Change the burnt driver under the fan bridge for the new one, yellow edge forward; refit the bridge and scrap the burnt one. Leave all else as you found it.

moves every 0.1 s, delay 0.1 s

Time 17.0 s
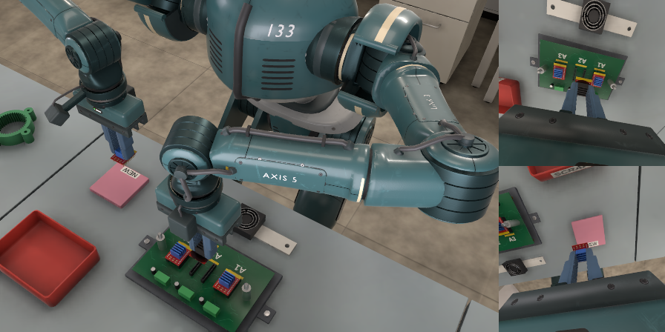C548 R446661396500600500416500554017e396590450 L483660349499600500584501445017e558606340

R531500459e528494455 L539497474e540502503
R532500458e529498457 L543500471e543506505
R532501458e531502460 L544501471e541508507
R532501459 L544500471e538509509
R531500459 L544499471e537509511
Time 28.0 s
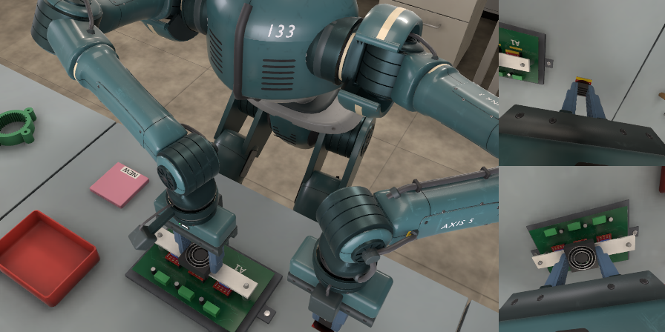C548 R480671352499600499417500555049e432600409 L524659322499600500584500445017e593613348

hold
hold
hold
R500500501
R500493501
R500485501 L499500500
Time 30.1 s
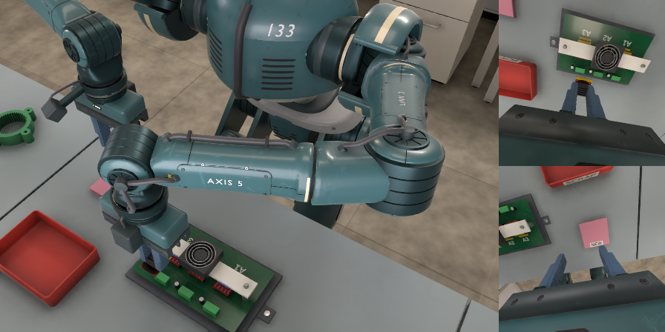C548 R443655398500600499417500555062e395589455 L461659345498600499583502445017e537605342

R467497540e484516554 L448500519500500502500
R468497540e488519555 L448500519
R468497540e491524556 L449503519499500501500
R468497540e496527553 L452511518499500501500
R470497537e500527548 L458520515
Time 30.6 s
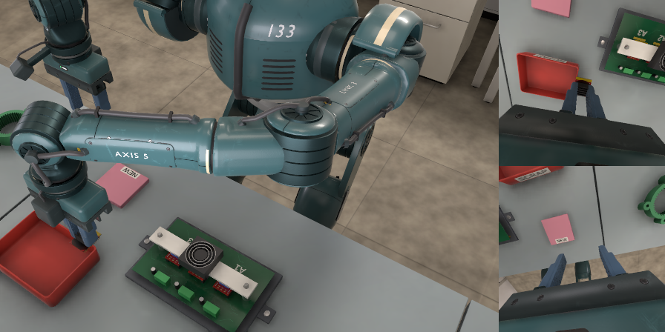C548 R424653421500600499417500555062e387601490 L430660356496600499583503445017e505609359

R478498527501499500500 L470522510
R485499518 L482518505
R493499509 L493510501
L498503500500500501500
R500500500
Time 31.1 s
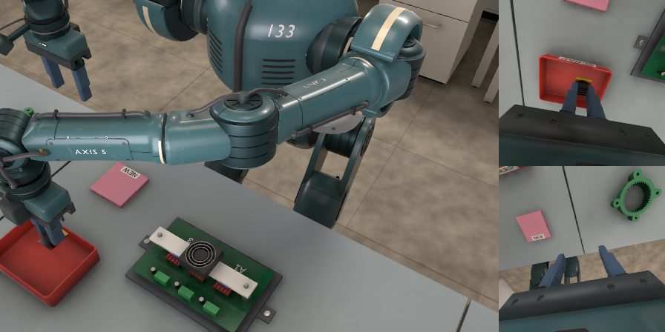C548 R415652432500600500416500555062e388609501 L419669360496600499583503445017e496614367

hold
L501501500
L501507499
L500513499
L500521498499500500500
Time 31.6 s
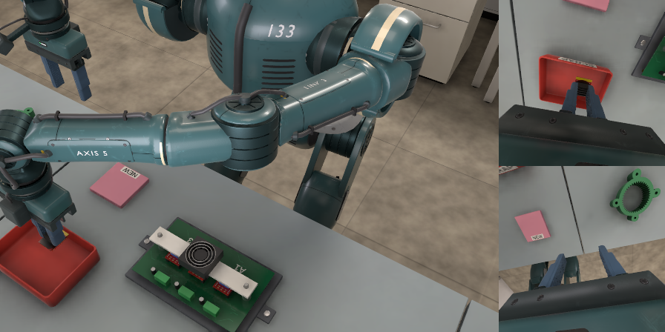C548 R415652432500600500416500555062e388609501 L419670360495600499583503445017e496615366

L500526499
L500522499
L500513499500499500525
L500506500
hold
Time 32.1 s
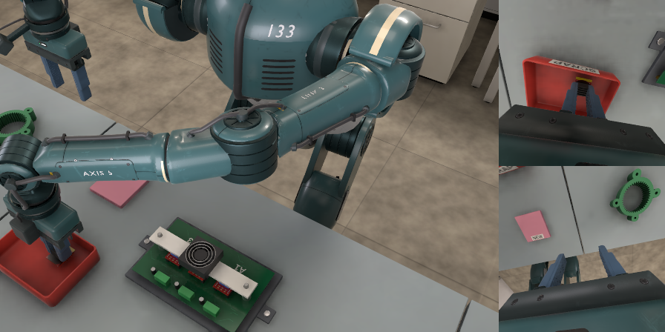C548 R415652432500600500416500555062e388609501 L419680359495600498584503445021e496620365

hold
hold
hold
hold
hold
L500494500
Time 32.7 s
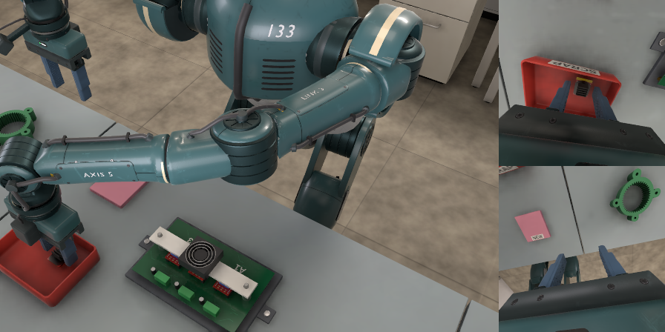C548 R415652432500600500416500555062e388609501 L419681360495600498584503445042e496620365

L500486500
L501474500500501501500e502482499
L502464501
R500500500 L509459504
L516460507
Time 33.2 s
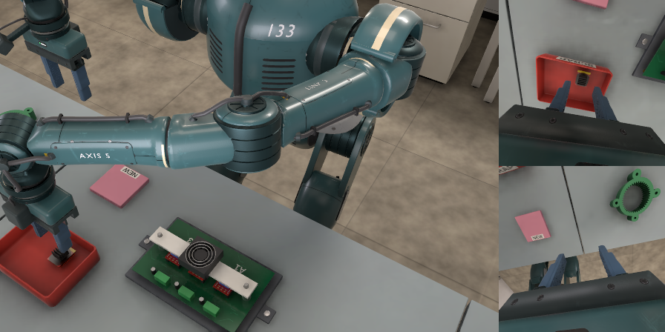C548 R415652432500600500416500555062e388608501 L420668360494600498583504444042e497614365

L521463508
L523468509
L519477507
L512486505500500499500
L505493502
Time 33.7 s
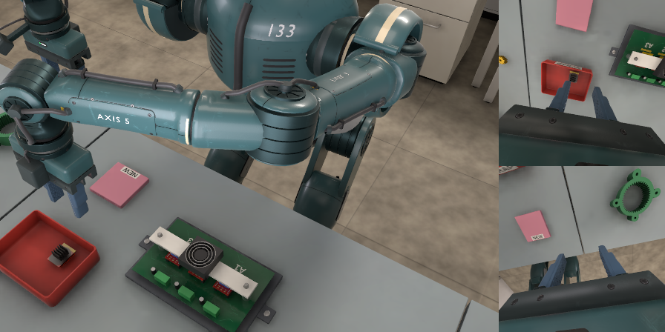C548 R415652432500600500416500555062e388609501 L430652364494600498583504444042e507604359

L501498501
hold
hold
hold
hold
